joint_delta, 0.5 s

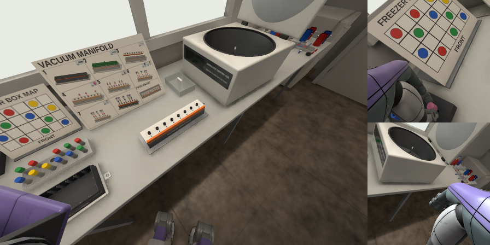R joints 47 76 34 131 89 -108 35, 358 -352 1114, 0 0 -100, 100 0 0, 96, tips 15 -12 123, 21 106 124, 4 106 125, -13 107 122. L joints 144 127 -114 61 112 -56 -60, 141 733 808, 0 0 -100, -97 -25 0, 2, tips 15 -34 124, 16 -59 126, 6 -43 72, -10 -40 63. Torso joints 378. Base. Head 12 54. Camera 173 15 1247, 57 12 -81, 21 -98 0

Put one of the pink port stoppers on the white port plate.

R500501500500500501500500t500500500i500500500r500500500 L339565593825414585770498t500495499i500503499m500500497r500499498 B500500500 E501500
